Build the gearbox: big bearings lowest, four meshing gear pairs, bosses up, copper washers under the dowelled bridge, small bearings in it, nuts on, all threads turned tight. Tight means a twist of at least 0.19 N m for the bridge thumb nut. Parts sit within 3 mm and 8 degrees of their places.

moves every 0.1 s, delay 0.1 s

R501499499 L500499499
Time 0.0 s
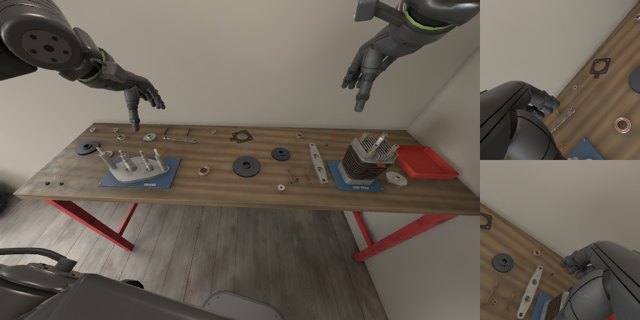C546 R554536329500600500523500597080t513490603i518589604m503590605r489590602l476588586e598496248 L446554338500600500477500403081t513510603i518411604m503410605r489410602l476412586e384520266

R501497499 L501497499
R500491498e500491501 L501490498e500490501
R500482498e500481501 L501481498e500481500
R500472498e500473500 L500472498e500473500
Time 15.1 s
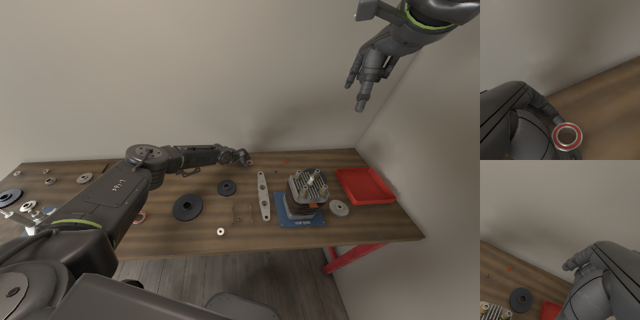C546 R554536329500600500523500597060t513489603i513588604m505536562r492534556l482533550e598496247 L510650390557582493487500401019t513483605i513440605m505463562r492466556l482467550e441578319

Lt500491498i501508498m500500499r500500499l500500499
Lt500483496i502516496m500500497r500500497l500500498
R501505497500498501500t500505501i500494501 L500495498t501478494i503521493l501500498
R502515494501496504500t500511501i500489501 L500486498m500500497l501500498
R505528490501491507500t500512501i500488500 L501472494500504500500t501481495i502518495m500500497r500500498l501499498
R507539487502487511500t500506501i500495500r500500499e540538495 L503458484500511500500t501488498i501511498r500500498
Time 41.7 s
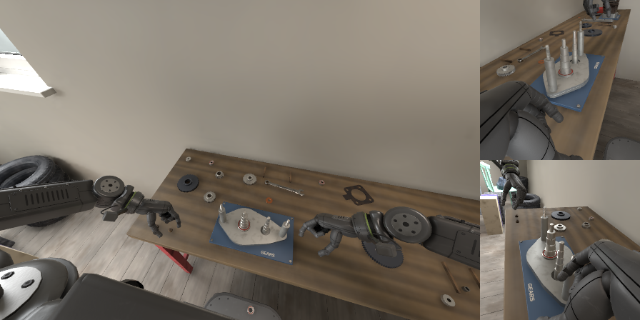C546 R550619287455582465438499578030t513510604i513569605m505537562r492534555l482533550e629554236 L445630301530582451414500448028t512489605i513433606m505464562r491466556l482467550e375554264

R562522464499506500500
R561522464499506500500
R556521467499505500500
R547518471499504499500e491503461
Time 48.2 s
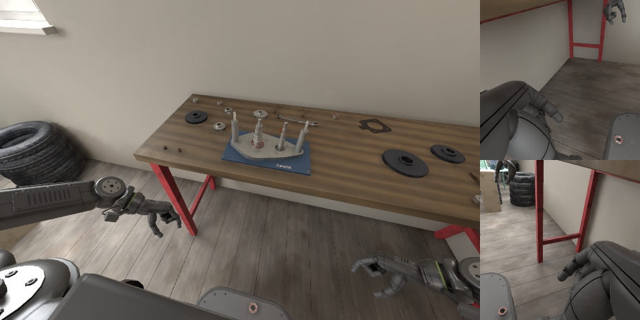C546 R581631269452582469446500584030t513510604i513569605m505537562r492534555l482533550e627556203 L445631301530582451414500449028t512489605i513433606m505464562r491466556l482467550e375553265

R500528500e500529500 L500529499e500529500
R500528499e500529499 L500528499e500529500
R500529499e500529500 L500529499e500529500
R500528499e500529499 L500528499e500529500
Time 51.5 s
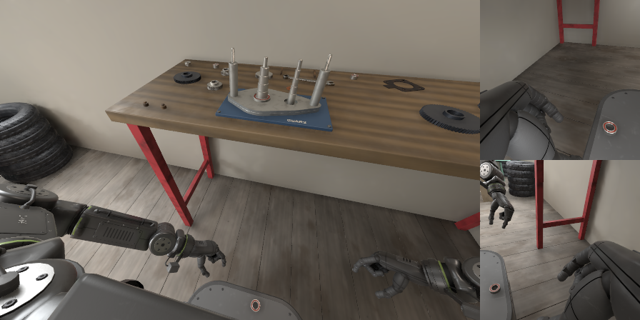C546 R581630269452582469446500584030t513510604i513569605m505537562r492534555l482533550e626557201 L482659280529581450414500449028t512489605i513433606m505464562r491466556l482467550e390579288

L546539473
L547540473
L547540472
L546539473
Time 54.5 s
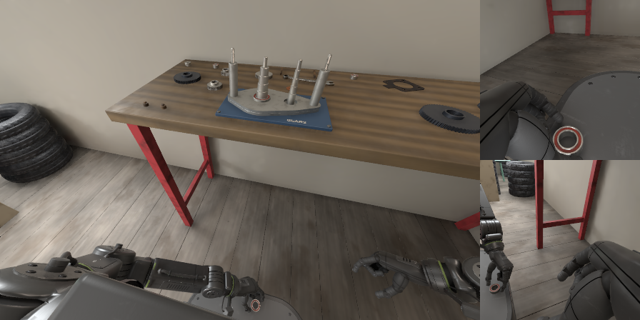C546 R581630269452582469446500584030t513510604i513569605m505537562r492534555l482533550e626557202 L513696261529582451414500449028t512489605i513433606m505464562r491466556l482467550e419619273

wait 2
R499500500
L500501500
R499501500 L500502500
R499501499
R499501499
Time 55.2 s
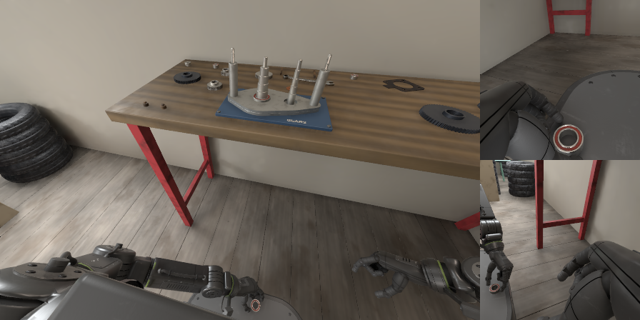C546 R581630269452582469446500584030t513510604i513569605m505537562r492534555l482533550e626557202 L513697261529582451414500449028t512489605i513433606m505464562r491466556l482467550e420619273

hold
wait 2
L500500499
L501500498t500498500i500503500
Lt500495500i500505500
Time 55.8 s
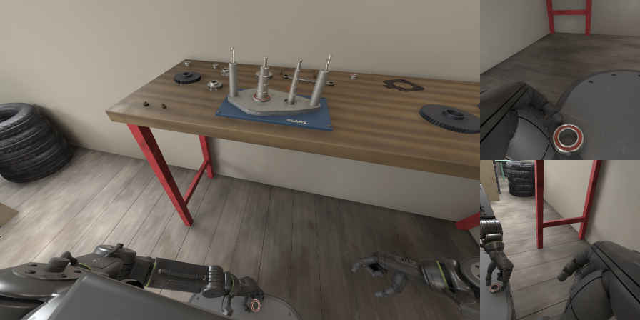C546 R581631269452582469446500584030t513510604i513569605m505537562r492534555l482533550e626557202 L513697261529582451414500449028t512489605i513433606m505464562r491466556l482467550e420619273

L500500498i500505500
Lt500495500i500506500
Lt500495500i500506500
Lt500495500i500507500
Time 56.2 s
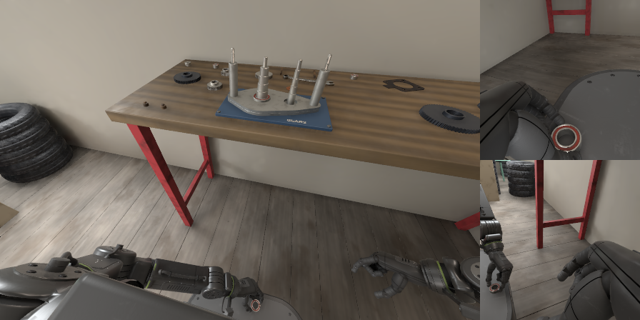C546 R581631269452582469446500584030t513510604i513569605m505537562r492534555l482533550e626557202 L514697261529582451414500449020t512484605i513439606m505464562r491466556l482467550e420619272

Lt500499499i500504499
Lt501493499i501509498m500500499r500500499l500500499
Lt501487497i502514496m500500497r500500497l501500498
Lt502483496i502515495
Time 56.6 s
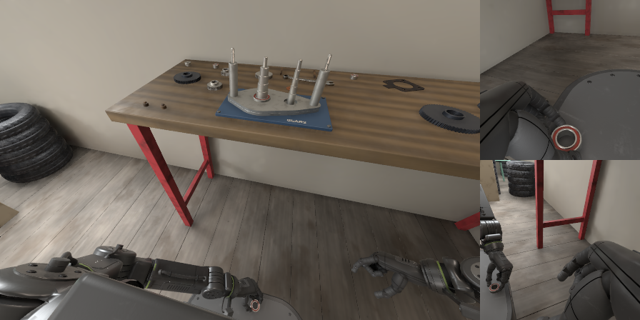C546 R581631269452582469446500584030t513510604i513569605m505537562r492534555l482533550e626557202 L514697261529582451414500449018t512483605i513441606m505464562r491466555l482467550e420619272

Li502515496m500500497l501500498
Lt501483496m500500497r500500498l501500498
Li502515496r500500498
Li502516496m500500497r500500498l500500498
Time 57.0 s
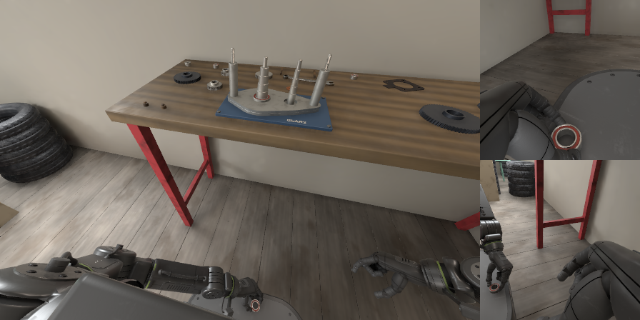C546 R581630269452582469446500584030t513510604i513569605m505537562r492534555l482533550e626557202 L514697261529582451414500449017t513482604i513441605m505463558r492466552l483467547e420619272

hold
Lm500500497r500500498l500500498
hold
hold
L500498500m500499498r500499498l500499499
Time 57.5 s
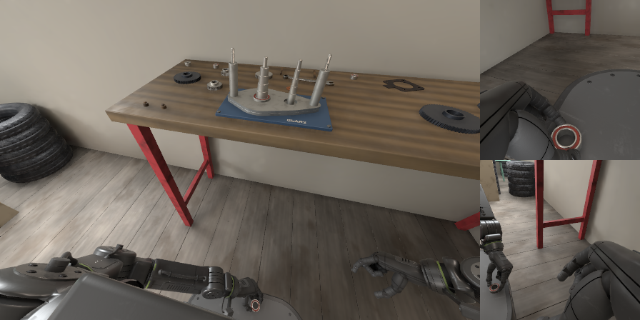C546 R581630269452582469446500584030t513510604i513569605m505537562r492534555l482533550e626557202 L514697261529582451414500449017t512482604i513442606m505463554r492467550l482467545e420619272

L500497500
L500496500
L500496500
hold
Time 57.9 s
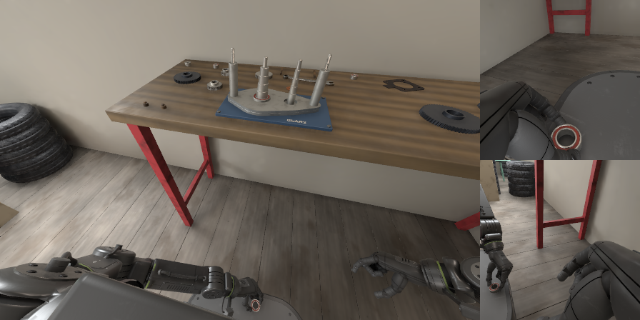C546 R581631269452582469446500584030t513510604i513569605m505537562r492534555l482533550e626557202 L514696261529582451414500449018t512482604i513442606m505462552r492466548l482466544e420619272

hold
hold
L499493500
L499486500
L499480500
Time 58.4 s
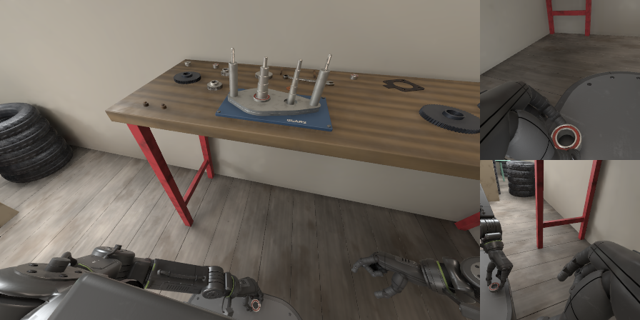C546 R581631269452582469446500584030t513510604i513569605m505537562r492534555l482533550e626557202 L514696261529582451414500449018t512482604i513442606m505462552r492466548l482466544e419619272

L499476500
L497467505500501500500t502484496r500499499l500499499
L493458510500503500500
L490449516500505500500
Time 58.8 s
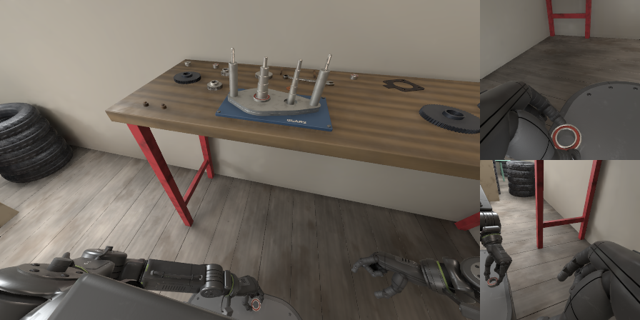C546 R581631269452582469446500584030t513510604i513569605m505537562r492534555l482533550e626557202 L513688261529582451414500449018t512482604i513442606m505462552r492465548l482466543e415617271

L488445518500506500500
L488443519500506500500
L488442519500506500500
L487442518500506500500
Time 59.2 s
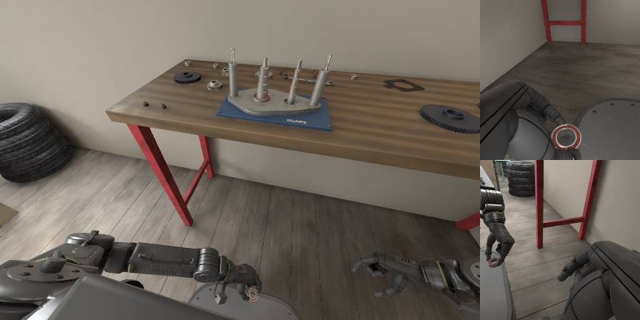C546 R581631269452582469446500584030t513510604i513569605m505537562r492534555l482533550e626557202 L510670267526582450411500454017t513482604i513441606m505462552r492465547l482465543e408609279

L487442518500506500500
L487442518499506499500
L488442519499506499500
L488442519499506500500
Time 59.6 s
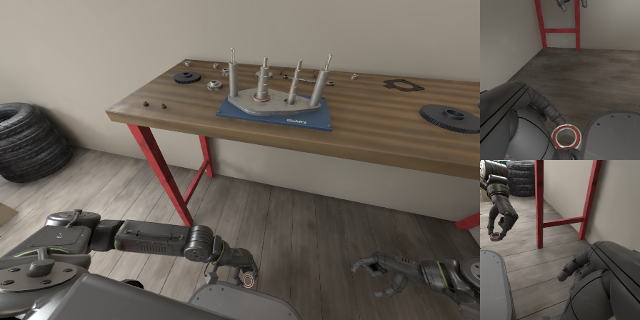C546 R581630269452582469446500584030t513510604i513569605m505537562r492534555l482533550e626557202 L505651273523583448408500460017t513482604i513441606m505462552r492465547l482465543e401598287

L488442519500506500500
L488442519500506500500
L488443518500506500500
L489450516499505500500
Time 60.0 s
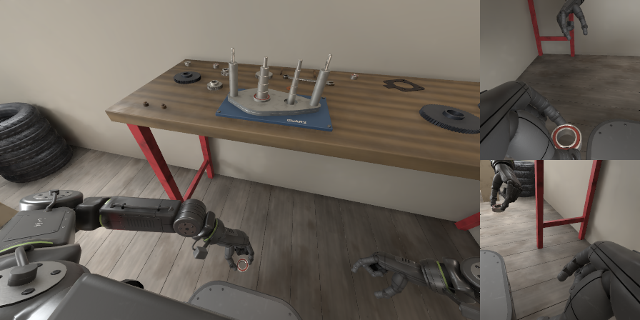C546 R581630269452582469446500584030t513510604i513569605m505537562r492534555l482533550e626557202 L501631280519583447406500466017t513482604i513441606m505462552r492465547l482465543e397586292

L491460512499504500500
L495475508e496485505
Le499492504
L499496501500501499500
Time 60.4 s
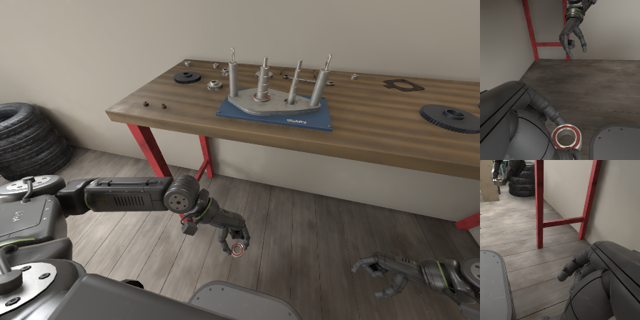C546 R581630269452582469446500584030t513510604i513569605m505537562r492534555l482533550e626557202 L498617284516582446404500470017t513482604i513441606m505462552r492465547l482465543e394577294

R500499500
hold
hold
L500499500
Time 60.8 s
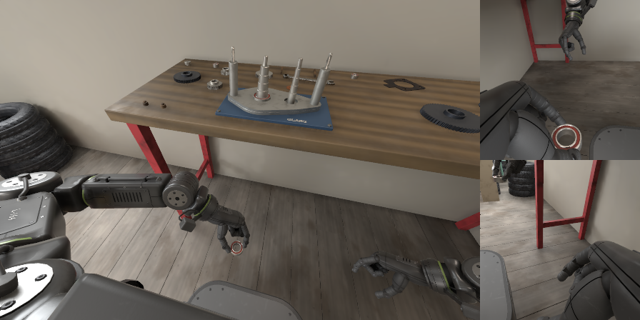C546 R581630269452582469446500584030t513510604i513569605m505537562r492534555l482533550e626557201 L498615285517582446404500471017t513482604i513441606m505462552r492465547l482465543e394576295

R500497500 L500497499
R500493499e500493500 L500493499e501493501
R500488499e500488501 L499488499e500487501
R499483499e500482501 L499484500e500482500
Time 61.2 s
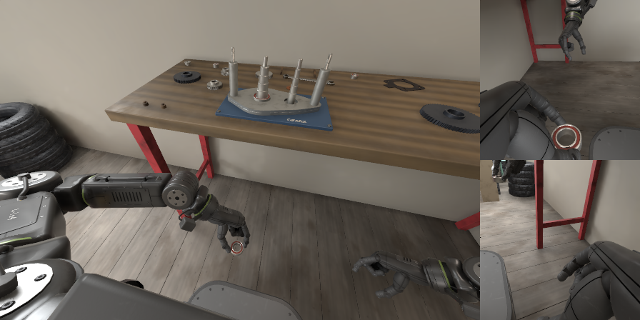C546 R581629269452582469446500584030t513510604i513569605m505537562r492534555l482533550e626558201 L498615285517582445404500471017t513482604i513441606m505462552r492465547l482465543e394576295

R499480499e500479501 L499480500e500480500
R499476500e500478500 L500476500e501478500
R500472500e500476499 L500472499e501475501
R500469500e499476497 L500470499e500474501
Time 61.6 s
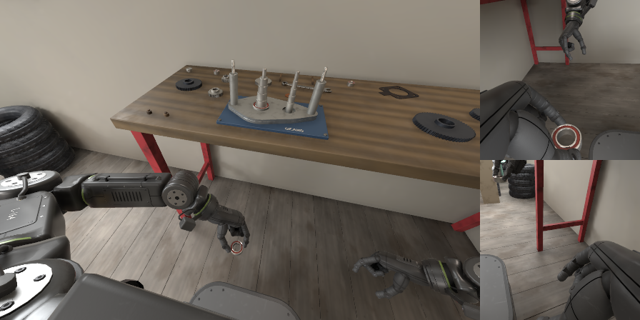C546 R581629269452582469446500584030t513510604i513569605m505537562r492534555l482533550e626558201 L498614285517582445404500471017t513482604i513441606m505462552r492465547l482465543e394576295

R500472499e499476498 L499472499e500474501
R499476499e500477499 L499476500e500477500
R499477499e500478500 L499477500e500478500
R499477500e500478500 L500478500e501479500
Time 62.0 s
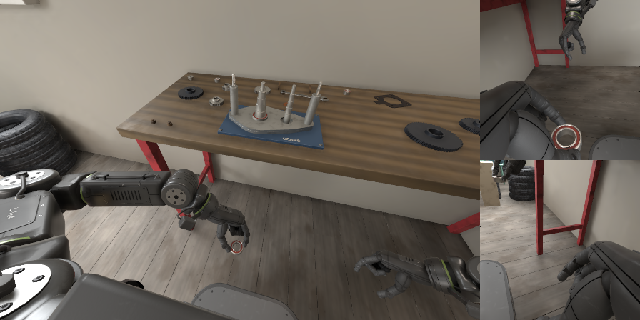C546 R581628269452582469446500584030t513510604i513569605m505537562r492534555l482533550e626558200 L498613285517582445404500471017t513482604i513441606m505462552r492465547l482465543e394576295

R500476500e500477500 L500476499e501477500
R500475500e500475501 L500475499t503484496r500499500e501475500
R500473499e500473501 L499473499e500473500
R499474499e500474500 L499474500e500474500
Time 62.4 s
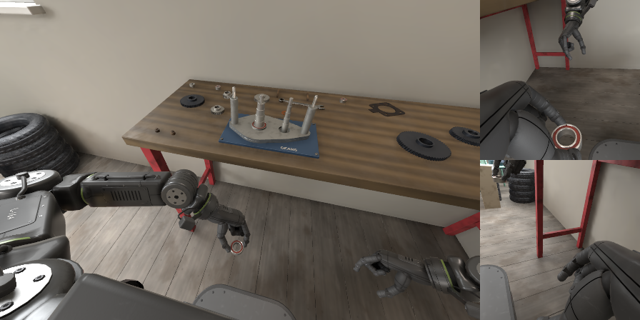C546 R581628269452582469446500584030t513510604i513569605m505537562r492534555l482533550e626559200 L498613285517582445404500471017t514482604i513441606m505462552r492464547l482465543e394576295

R499475499e500475500 L499475500e500475500
R499476500e500476501 L500475500e501476500
R500474500e500474501 L500474499t500485496e501474500
R500471500e500472501 L500472499e500472500
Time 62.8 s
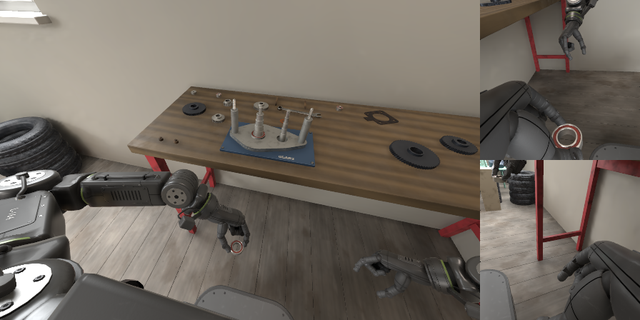C546 R581628269452582469446500584030t513510604i513569605m505537562r492534555l482533550e626558200 L498613285517582445404500471017t515482604i513441606m505462552r492464547l482465543e394576295

R500470499e500470500 L499470499e500471500
R499471499e500471500 L499471499e500472500
R499473499e500472501 L499473499e500473500
R499474499e500473501 L499474500e500474500
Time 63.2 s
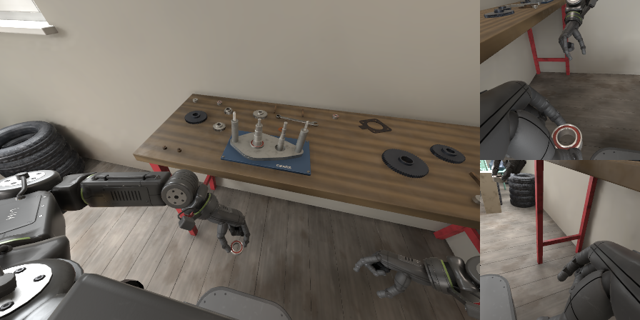C546 R581628269452582469446500584030t513510604i513569605m505537562r492534555l482533550e626558200 L498613285517582445404500471018t514482604i513442606m505462552r492464547l482465543e394576295

R499474499e500474501 L499474500e500474500
R499474499e500475501 L499474500e500475500
R500474500e500476500 L500474499e501475501
R500474500e500476500 L500475499e501475501
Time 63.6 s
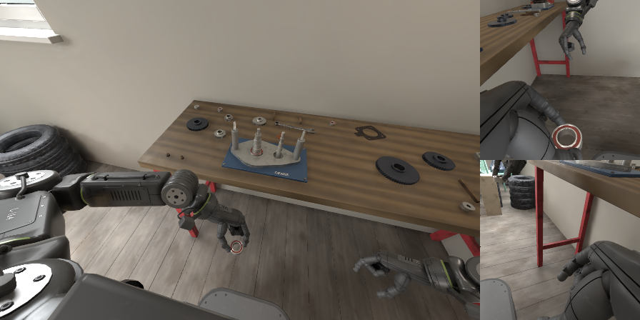C546 R581628269452582469446500584030t513510604i513569605m505537562r492534555l482533550e626558200 L498613285517582445404500471018t514482604i513442606m505462552r492464547l482465543e394576295

R500475500e500475500 L500475499e501475501
R499475499e500475501 L499475499e500475500
R499475499e500475501 L499475499e500476500
R499475499e500476500 L499475499e500477500
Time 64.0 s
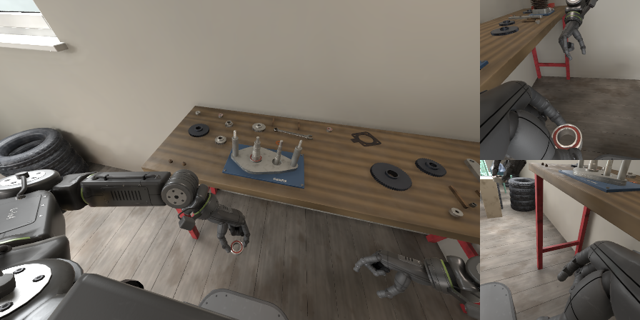C546 R581628269452582469446500584030t513510604i513569605m505537562r492534555l482533550e626558200 L498613285517582445404500471018t514482604i513442606m505462552r492464547l482465543e394576295

R499477499e500478500 L499477500t499484496e501478500
R499478499e500478501 L499478500e501478500
R500478499e500478501 L500478499e501478500
R500476500e500476501 L500476499e501476500
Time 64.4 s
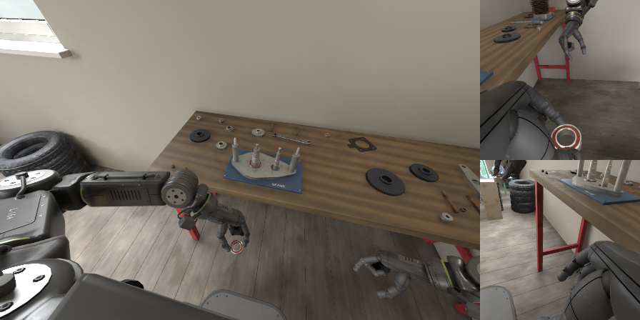C546 R581628269452582469446500584030t513510604i513569605m505537562r492534555l482533550e626558200 L498613285516582445404500471017t512482604i513441606m505462552r492464547l482465543e394576295

R500473500e500474501 L500474499t502485497e501474500
R499471499e500472500 L499471499e500471500
R499471499e500471500 L499471499e500472500
R499472499e500472501 L499472499e500473500
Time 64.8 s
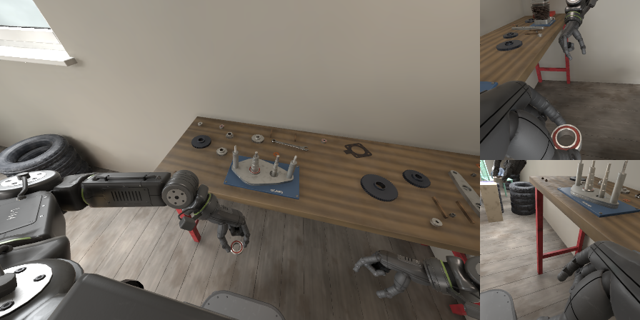C546 R581628269452582469446500584030t513510604i513569605m505537562r492534555l482533550e626559200 L498614285517582445404500471018t513482604i513442606m505462552r492464547l482465543e394577295

R499472499e500473501 L499472499e500473500
R499473499e500473501 L499473499e500473501
R499476499e500476501 L499475499e500475501
R499478499e500478501 L499478499e501478500
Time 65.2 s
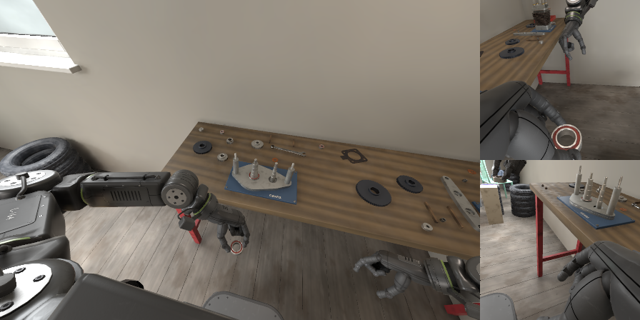C546 R581628269452582469446500584030t513510604i513569605m505537562r492534555l482533550e626558200 L498613285517582445404500471018t513482604i513442606m505462552r492464547l482465543e394576295

R500479500e501478502 L499479500e501478500
R500481500e501477503 L500482500e501479499
R500485499e501480504 L500485499e501482500
R499489499e501486503 L499489499e501488499
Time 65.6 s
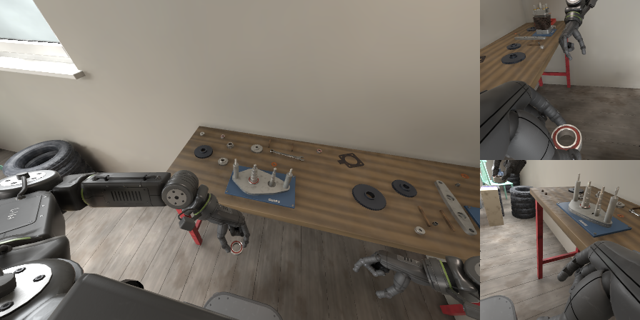C546 R581629269452582469446500584030t513510604i513569605m505537562r492534555l482533550e626558201 L498615285517582445404500471018t513482604i513442606m505462552r492464547l482465543e394576295

L499494499
hold
hold
hold
B505500500
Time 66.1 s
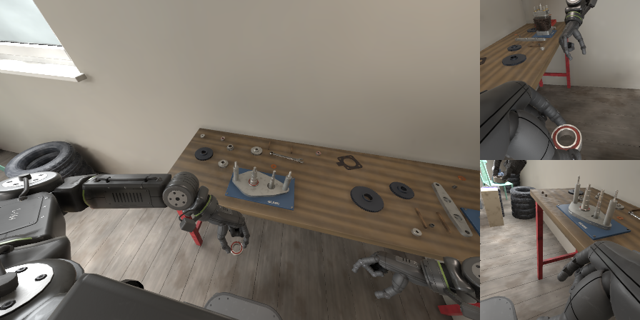C546 R581630269452582469446500584030t513510604i513569605m505537562r492534555l482533550e626557201 L498615285517582445404500471018t513482604i513442606m505462552r492464547l482465543e394576295

B516499500
B529498500
B541497500
B549496500
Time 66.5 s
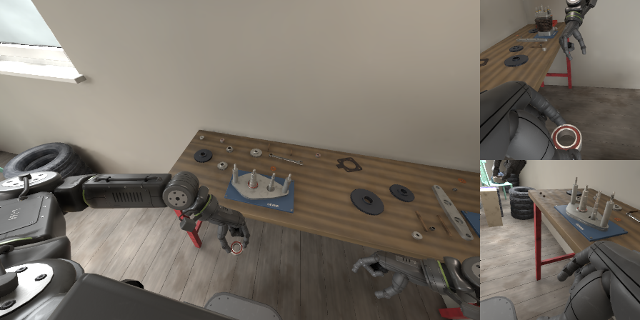C546 R582630270452582470446499584030t513510604i513569605m505537562r492534555l482533550e627558204 L498615286517582446404501471018t513482604i513442606m505462552r492464547l482465543e395576297

B555495500
B557496499
B556496499
B550496500
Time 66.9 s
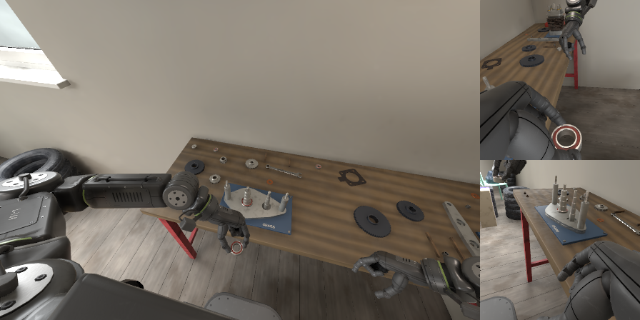C546 R581630269452582469446500584030t513510604i513569605m505537562r492534555l482533550e626557201 L498615285517582445404500471018t513482604i513442606m505462552r492464547l482465543e394576295

B542497500
B531498500
B518499500
hold
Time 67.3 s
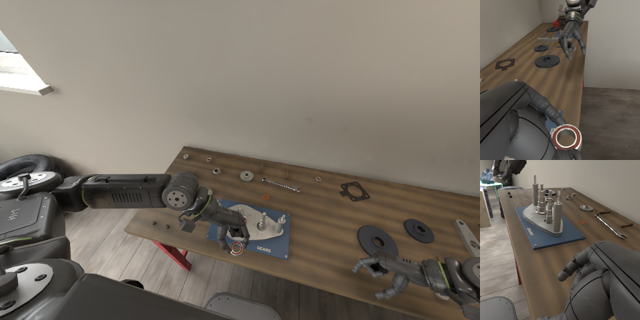C547 R581630268451582469446500584030t513510604i513569605m505537562r492534555l482533550e626557199 L498615284516582445404500471018t513482604i513442606m505462552r492464547l482465543e393576293

hold
hold
hold
hold
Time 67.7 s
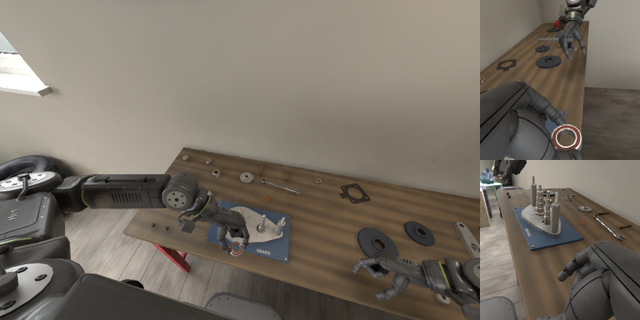C546 R581630269452582470446500584030t513510604i513569605m505537562r492534555l482533550e626557202 L498615284517582446404500471018t513482604i513442606m505462552r492464547l482465543e394576295

hold
hold
hold
L504496505
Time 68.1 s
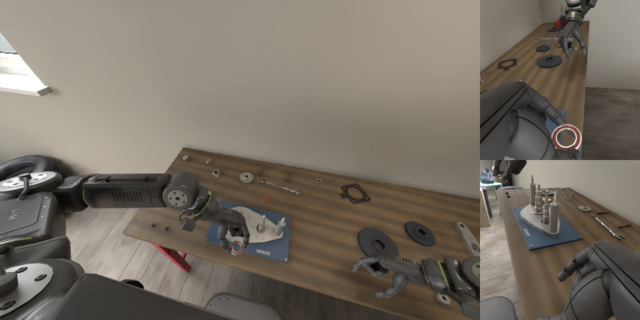C546 R581630269452582469446500584030t513510604i513569605m505537562r492534555l482533550e626557201 L498615285517582445404500471018t513482604i513442606m505462552r492464547l482465543e394576294

L511493513500501500500t502484496
L521489525
L528486533500502500500
L533485538500502500500
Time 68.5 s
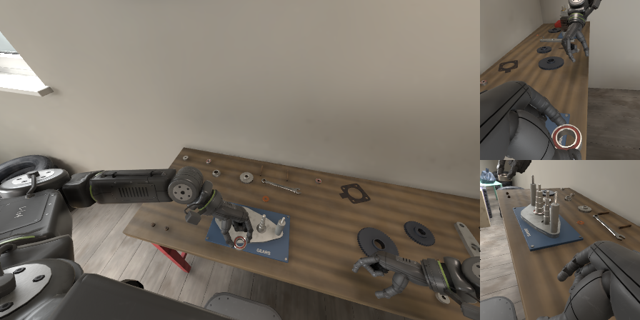C546 R581630269452582469446500584030t513510604i513569605m505537562r492534555l482533550e626557202 L501614289516582445404500472018t513482604i513442606m505462552r492464547l482465543e398577298

L535487540500503500500
L535496540500503500500
L532505537
L522515526
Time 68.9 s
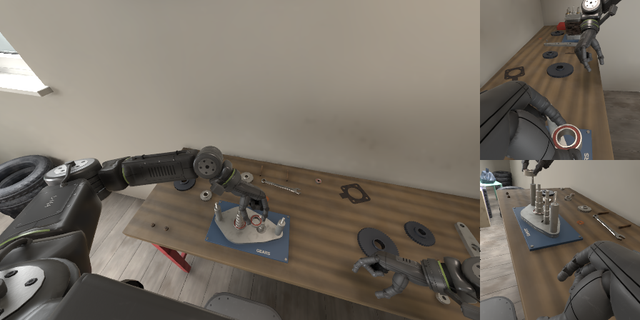C546 R581630269452582469446500584030t513510604i513569605m505537562r492534555l482533550e626557201 L512610302514582444403500475018t513482604i513442606m505462552r492464547l482465543e411579308

L512520514501501499500
L503517504
hold
hold
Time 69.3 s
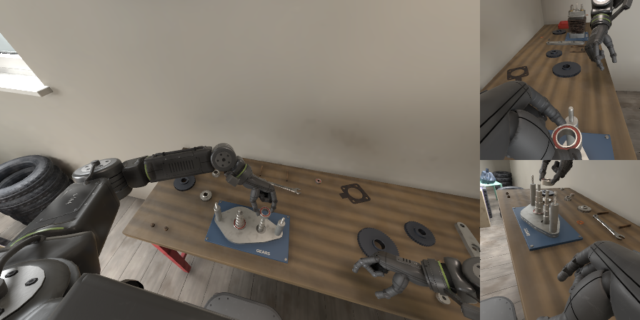C546 R581630269452582469446500584030t513510604i513569605m505537562r492534555l482533550e626557201 L518615309513582444403500477018t513482604i513442606m505462552r492464547l482465543e418582310

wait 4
L498499499
hold
hold
hold
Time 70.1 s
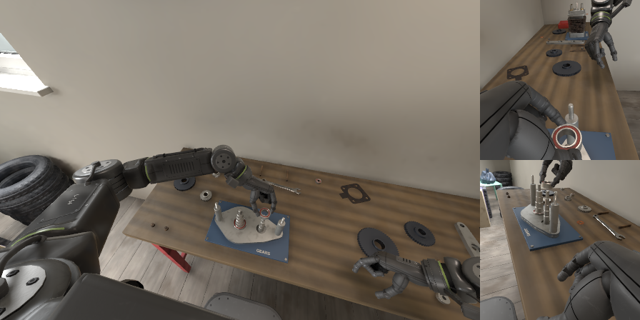C546 R581630269452582469446500584030t513510604i513569605m505537562r492534555l482533550e626557201 L518616309513582444403500477018t513482604i513442606m505462552r492464547l482465543e418583310

hold
Rt500498501i500503501
Rt500492501i500510501
Rt500485500i500515500
Rt500483499i500515498
Ri500510498
hold
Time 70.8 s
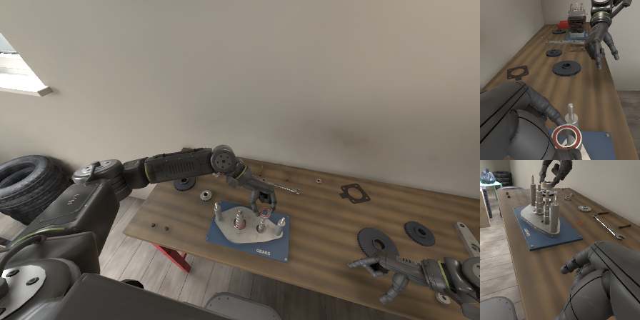C546 R581630269452582469446500584052t513496605i513585605m505537562r492534555l482533550e626557201 L518616309513582444403500477018t513482604i513442606m505462552r492464547l482465543e418583310

hold
hold
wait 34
Lt500484497i501516495
hold
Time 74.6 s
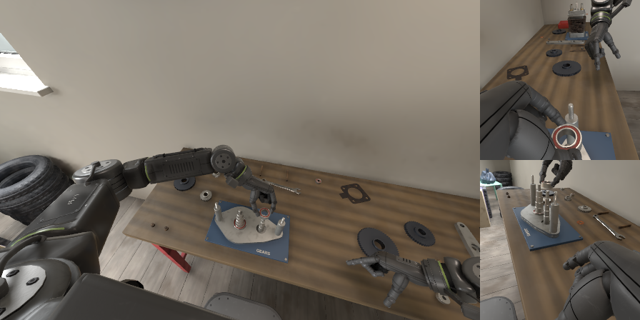C546 R581630269452582469446500584060t513490603i512589604m505537562r492534555l482533550e626557201 L518616309513582444403500477018t513482604i513442606m505462552r492464547l482465543e418583310

hold
hold
hold
hold
